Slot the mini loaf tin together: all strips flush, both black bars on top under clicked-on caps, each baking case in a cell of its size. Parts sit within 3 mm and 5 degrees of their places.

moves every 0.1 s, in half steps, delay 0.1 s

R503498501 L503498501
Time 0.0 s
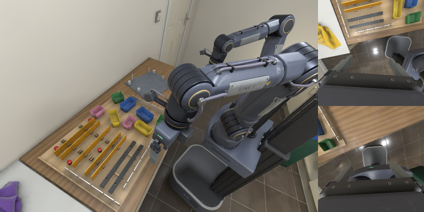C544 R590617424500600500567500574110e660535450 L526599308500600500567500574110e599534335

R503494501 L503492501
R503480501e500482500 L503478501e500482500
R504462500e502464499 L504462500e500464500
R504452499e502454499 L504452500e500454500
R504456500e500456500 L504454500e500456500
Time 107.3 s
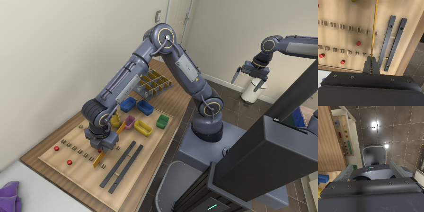C544 R636605412500600500590500457110e681524352 L471646330499600500594500467002e514547381

L529500607500472500500
L529502607500472500500
L530502608502472499500
L530502604502472499500
L529500607502472499500
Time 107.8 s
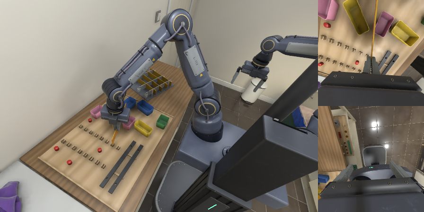C544 R636605412500600500590500457110e681524352 L478647361500600500600500495002e530536394

L529500607502472499500
L529500607502470499500
L530502604500472500500
L529500605500472500500
L529500607502470499500
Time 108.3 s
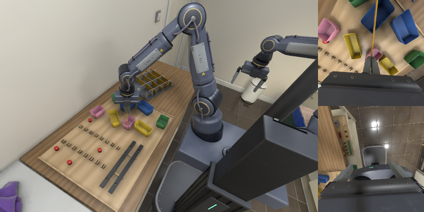C544 R636605412500600500590500457110e681524352 L485647386500600500598500518002e538532396

L529500605502470499500
L529502607502472499500
L529502607500472500500
L529500607500470500500
L529500605502470499500
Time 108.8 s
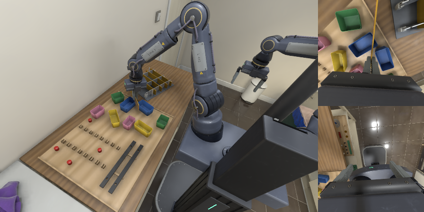C544 R636605412500600500590500457110e681524352 L493648418500600499590500544002e543532402

L528500603503472501500
L529502607503472501500e515518552
L530500602500472500500
L527500595500474500500
L523500579502478499500
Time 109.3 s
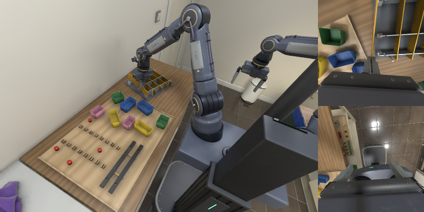C544 R636605412500600500590500457110e681524352 L500649445500600499575501566002e547536414

L516500554502484499500
L509498529
hold
L502498499503498501500
hold
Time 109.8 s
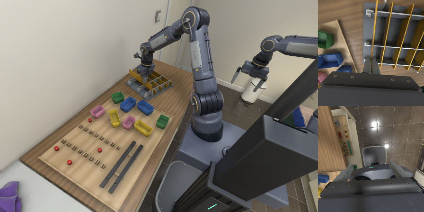C544 R636605412500600500590500457110e681524352 L503649456500600500569500572002e548538418

L501498497500500500500
hold
hold
hold
hold
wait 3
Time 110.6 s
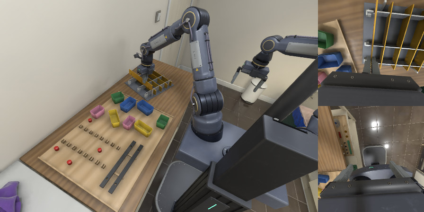C544 R636605412500600500590500457110e681524352 L503649456500600500568500573002e548538418

L499496496
hold
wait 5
L501510497
L501524497
L501540497
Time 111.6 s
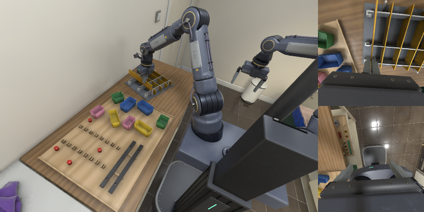C544 R636605412500600500590500457110e681524352 L502650456500600500568500573002e548539419

L501546497
L500542496
L501528497
L501516497
L501512497
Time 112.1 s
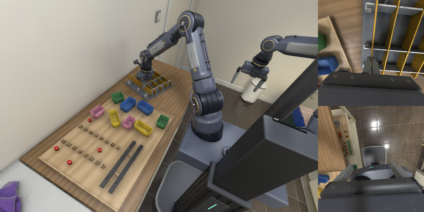C544 R636605412500600500590500457110e681524352 L503660456500600500568500573002e545544424

L499516498
L499522498
L501520497
L501514497
L501506497
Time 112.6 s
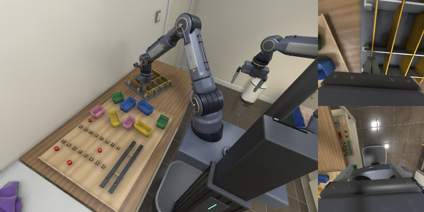C544 R636605412500600500590500457110e681524352 L503666456500600500568500573002e544547426

hold
hold
L499502498500500500514
hold
hold
hold
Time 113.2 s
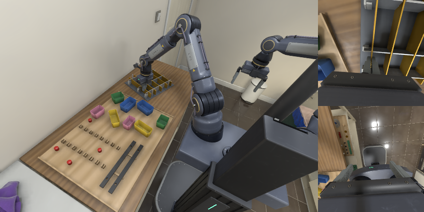C544 R636605412500600500590500457110e681524352 L503666456500600500569500573002e544547427

hold
L501498497
L503494497
L503484497
L501468497
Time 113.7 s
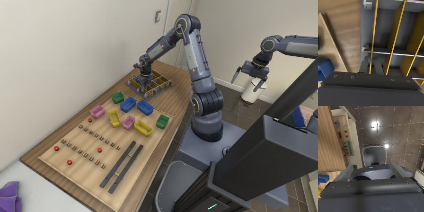C544 R636605412500600500590500457110e681524352 L503666456500600500568500573016e544547427

L499440498501498502500
L500418496501494502500
L499422479500482500500
L495444459499470498516
L491468431500462500500
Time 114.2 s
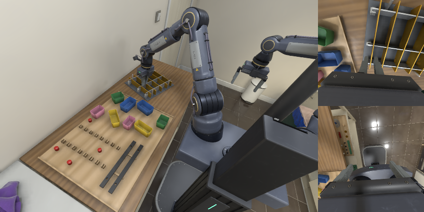C544 R636605412500600500590500457110e681524352 L502649452500600500559500581016e548538417

L490484410500460500500
L488494400500462500500
L486498401500462500500
L486498401500462500500
L486498401500462500500
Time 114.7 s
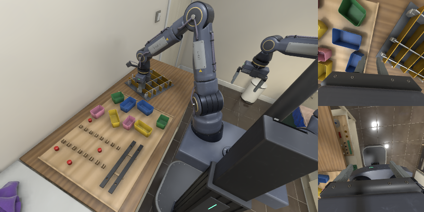C544 R636605412500600500590500457110e681524352 L499648430500600500531500595032e548532407

L487498398500462500500
L487498398500462500500
L486498399500462500500
L485498403500462500500
L486500401498462501500
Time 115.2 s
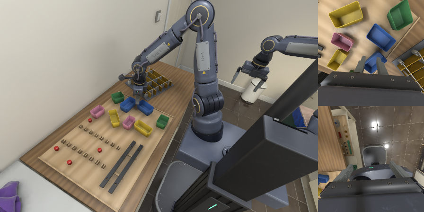C544 R636605412500600500590500457110e681524352 L495647402500600501493499600032e546529398

L488500400498462501500
L488498400500462500500
L486498401500462500500
L486500401500462500500
L488500400500460500500
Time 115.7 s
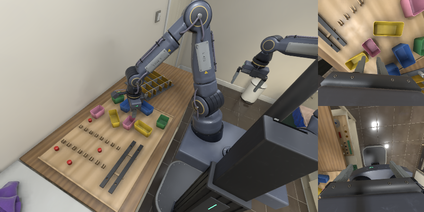C544 R636605412500600500590500457110e681524352 L492648379500600500462500593032e542531398

L488498400500460500500
L486498401500462500500
L487498398500462500500
L488498400500462500500
L487500402498462501500
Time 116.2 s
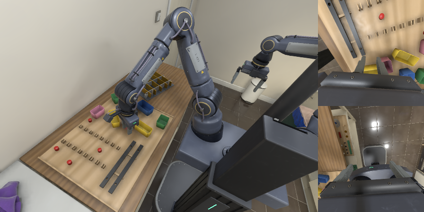C544 R636605412500600500590500457110e681524352 L488647353500600501432499574032e529539400

L487500402498462501500
L488500406500464500500
L490498416500468500500
L493498434500476500500
L495498457500484500500
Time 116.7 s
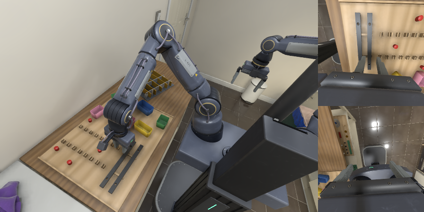C544 R636605412500600500590500457110e681524352 L485647329500600500413500549032e514550393

L499500479
hold
hold
hold
hold
hold
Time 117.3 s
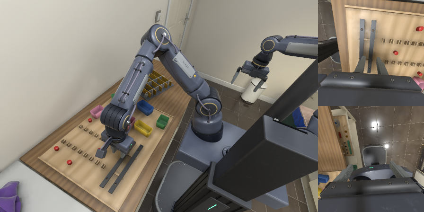C544 R636605412500600500590500457110e681524352 L485648325500600500410500544032e511553390

L503498501
hold
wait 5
L502512499
L503526501
L501550502e477532500
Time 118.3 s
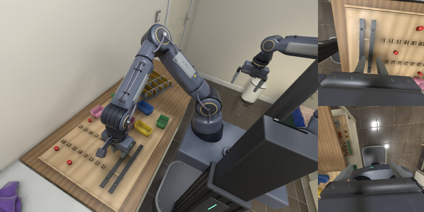C544 R636605412500600500590500457110e681524352 L485648326500600500410500545032e510554390

L500568500
L502574499
L504566499
L504548499
L502532499
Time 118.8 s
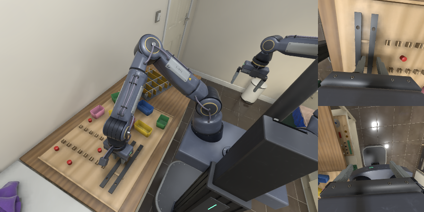C544 R636605412500600500590500457110e681524352 L485665326500600500410500544032e504563388

L500514500
L500504500
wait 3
L502498499500500500468
hold
hold
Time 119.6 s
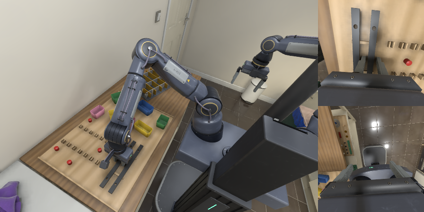C544 R636605412500600500590500457110e681524352 L485669326500600500410500545032e502566387

hold
hold
hold
L502496499
L502484499
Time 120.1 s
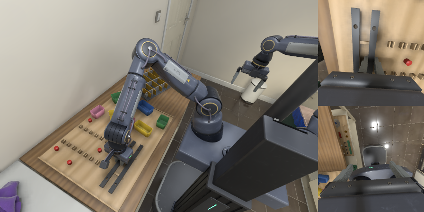C544 R636605412500600500590500457110e681524352 L485669326500600500410500545017e502565387

L502466499
L503436501
L503414507500502500500
L505424543500504500500
L509450580500506500500
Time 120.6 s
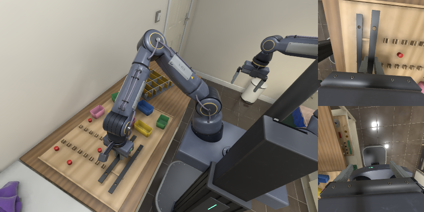C544 R636605412500600500590500457110e681524352 L485654329500600500411500546017e510555392

L512478607500506500500
L514492610500506500500e563460553
L514500610
L514500610500504500500
L512500613502506499500
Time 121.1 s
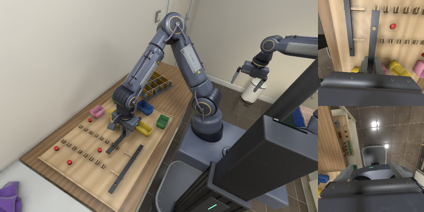C544 R636605412500600500590500457110e681524352 L487651355500600500413500549017e524545403

L512500613502506499500
L513500615500506500500
L513498615500506500500
L513500615502506499500
L513500615502506499500
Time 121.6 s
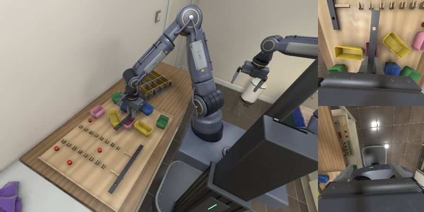C544 R636605412500600500590500457110e681524352 L490651385500600500416500554017e539537409

L514500612500506500500e539504537
L513498615500506500500e539508541
L513498615502506499500e535512542
L512498611503506501500
L512500611
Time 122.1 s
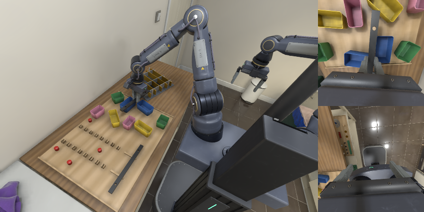C544 R636605412500600500590500457110e681524352 L494652419500600500419500559017e551539421

L513500608500504500500
L512500611502506499500
L512498613502506499500
L512498613502506499500
L514498612500506500500
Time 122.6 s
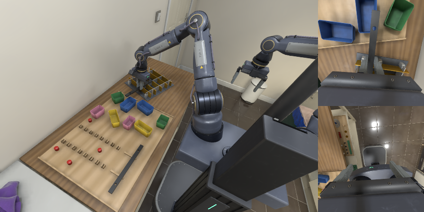C544 R636605412500600500590500457110e681524352 L496652446500600500421500562017e556545430

L512500611500506500500
L512498613503506501500
L512498611503506501500
L514498610502506499500
L512500607500506500500e500562539
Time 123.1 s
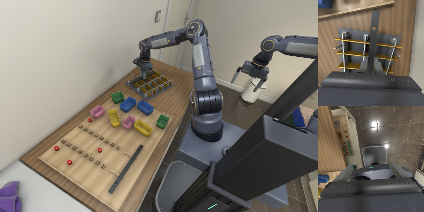C544 R636605412500600500590500457110e681524352 L500652479500600500425500566017e559559442

L510500596e496560534
L507498570503504501500e492546524
L504496545
L503496518
L501496504
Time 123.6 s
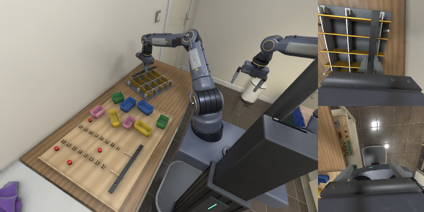C544 R636605412500600500590500457110e681524352 L501653496500600500427500568017e558569448

hold
hold
hold
hold
L500496496
hold
L500496496
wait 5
L495498504
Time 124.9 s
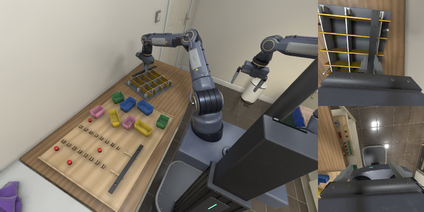C544 R636605412500600500590500457110e681524352 L501652496500600500427500568017e558569448

L487500511
L475506520
L467508527
L472506523
L482504515500500500500
